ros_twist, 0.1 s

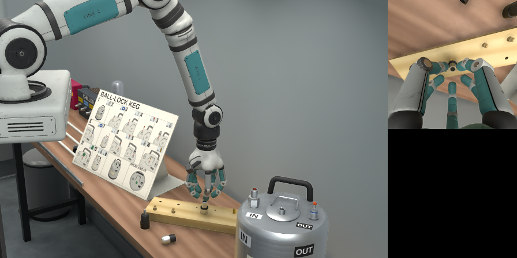R 542 199 102, 0 0 -100, 6 100 0, 36, tips 0 -26 146, 25 -8 146, 15 21 146, -15 21 147, -24 -8 147. Base. Camera 252 -1190 859, 17 92 -36, 99 -17 2

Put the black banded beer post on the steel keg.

twist: {linear: {x: -0.002, y: -0.001, z: -0.103}, angular: {x: 0.00, y: 0.00, z: 0.00}}
gripper: {position: 0.036}
thumb: {thumb_x: 0.000, thumb_y: 0.000, thumb_z: 0.000}
index: {index_x: 0.000, index_y: 0.000, index_z: 0.000}
middle: {middle_x: 0.000, middle_y: 0.000, middle_z: 0.000}
ring: {ring_x: 0.000, ring_y: 0.000, ring_z: 0.000}
little: {little_x: 0.000, little_y: 0.000, little_z: 0.000}
cmd_vel: {linear: {x: 0.000, y: 0.000}, angular: {z: 0.00}}
